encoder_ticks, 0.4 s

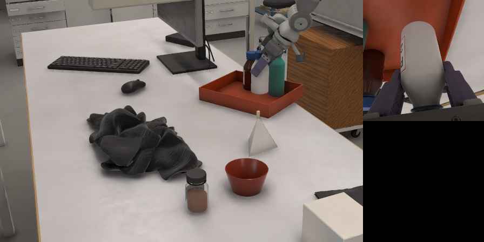R joints 32 35 -13 124 -27 -16 30, 416 -354 136, 44 -38 -82, 66 75 1, 56. Torso joints 354. Camera 923 1168 674, -14 -90 -41, -98 17 -5
2410,2449,1899,3459,1736,1869,2389,56,354

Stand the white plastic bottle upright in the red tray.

2419,2477,1891,3457,1739,1841,2380,53,354
